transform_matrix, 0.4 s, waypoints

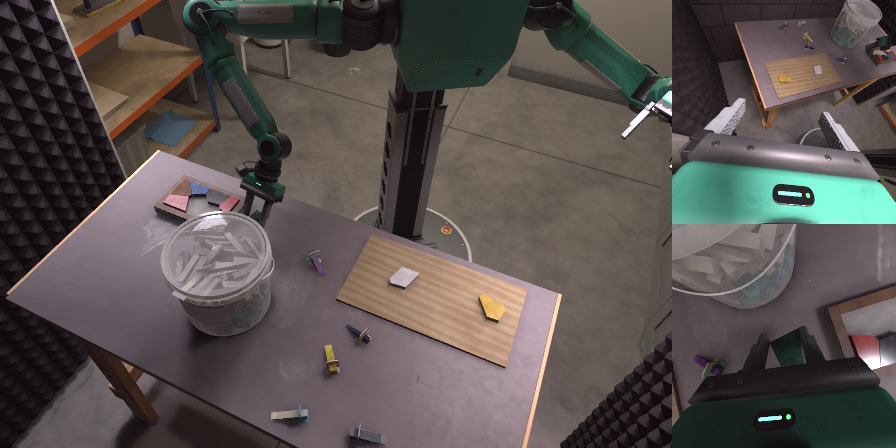R 373 -584 93, 42 -37 -83, -67 -74 -1, 45. L 555 316 386, 34 -70 -62, -88 -47 5, 110. Base. Camera 1322 -503 1149, -65 10 -76, 15 99 0
right matrix: 0.609 -0.675 0.417 0.373 -0.561 -0.738 -0.375 -0.584 0.561 -0.006 -0.828 0.093; gripper: 0.045
left matrix: 0.328 -0.883 0.336 0.555 -0.534 -0.467 -0.705 0.316 0.779 0.052 -0.625 0.386; gripper: 0.110
base: 0.000 0.000 0.000

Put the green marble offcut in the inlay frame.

right matrix: 0.542 -0.756 0.368 0.325 -0.624 -0.655 -0.427 -0.669 0.563 0.002 -0.826 0.087; gripper: 0.042
